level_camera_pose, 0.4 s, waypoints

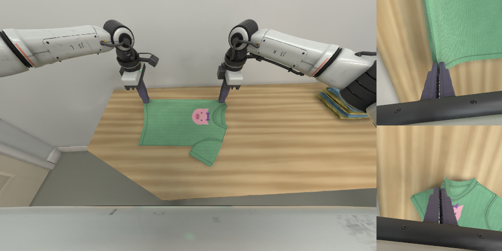R 153 394 433, 0 100 9, 1 9 -100, 3. L -192 394 431, 0 100 10, 1 10 -100, 4. Base. Head 0 54. Camera 1265, 0 81 59, 100 0 0
R538599358500600509501509400003 L452598358500600510501510400004 B500500500 E500500

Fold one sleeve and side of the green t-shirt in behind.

R540582359500598518501518402000 L453582359500598518501518402002
